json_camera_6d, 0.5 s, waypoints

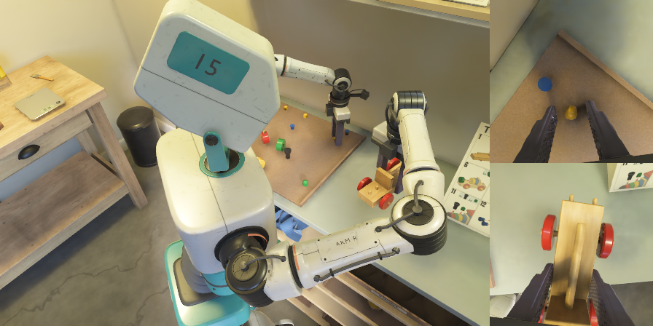R 393 51 997, 12 70 70, 55 54 -63, 52. L 351 -96 1408, 12 70 70, 7 70 -71, 44. Base. Camera 987, -12 -70 -70
{"right": {"position": [0.393, 0.051, 0.997], "rotation": [0.824, -0.467, 0.320, 0.552, 0.541, -0.634], "gripper": 0.052}, "left": {"position": [0.351, -0.096, 1.408], "rotation": [0.991, -0.130, -0.034, 0.068, 0.701, -0.710], "gripper": 0.044}, "base": [0.000, 0.000, 0.000]}

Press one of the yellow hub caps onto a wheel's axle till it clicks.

{"right": {"position": [0.393, 0.051, 0.996], "rotation": [0.824, -0.467, 0.320, 0.552, 0.541, -0.634], "gripper": 0.042}, "left": {"position": [0.351, -0.096, 1.408], "rotation": [0.991, -0.131, -0.034, 0.068, 0.701, -0.710], "gripper": 0.000}, "base": [0.000, 0.000, 0.000]}
